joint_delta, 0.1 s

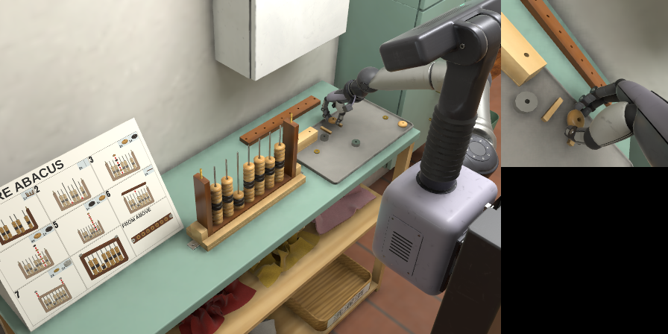R joints 107 65 46 77 -84 -27 12, 571 -392 36, 0 0 -100, 100 0 0, 22, tips 13 22 104, 20 56 105, 6 57 106, -8 34 51. Torso joints 723. Base. Camera -266 753 1086, 54 -52 -66, -69 -72 0

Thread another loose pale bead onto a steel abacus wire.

R578519484564445445563485t500504499i500498499m500498499r500501499 B500500500
